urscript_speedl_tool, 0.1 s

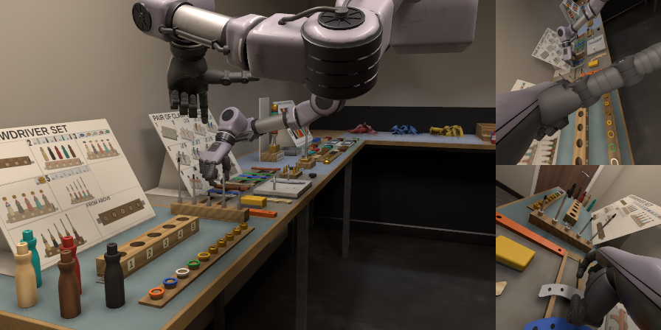R -95 300 1308, 1 100 1, -58 1 -81, 17, tips 16 24 108, 23 69 110, 5 43 73, -11 40 66, -27 38 59. L -94 73 819, 3 99 -17, 14 -17 -98, 76, tips 122 -1 32, 30 -143 97, 5 -40 64, -11 -38 59, -27 -36 55. Base. Camera 1196, 0 18 98, 100 0 0

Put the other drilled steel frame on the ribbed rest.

speedl(in_tool([0.065, -0.160, -0.099, 0.00, 0.00, 0.00]), a=5) # right
rq_move(208) # right
set_thumb([0.000, 0.000, 0.000]) # right
set_index([0.000, 0.000, 0.000]) # right
set_middle([0.000, 0.000, 0.000]) # right
set_ring([0.000, 0.000, 0.000]) # right
set_little([0.000, 0.000, 0.000]) # right
speedl(in_tool([0.000, 0.000, 0.000, 0.00, 0.00, 0.00]), a=5) # left
rq_move(55) # left
set_thumb([0.000, 0.000, 0.000]) # left
set_index([0.000, 0.000, 0.000]) # left
set_middle([0.000, 0.000, 0.000]) # left
set_ring([0.000, 0.000, 0.000]) # left
set_little([0.000, 0.000, 0.000]) # left
set_base([0.000, 0.000, 0.00])
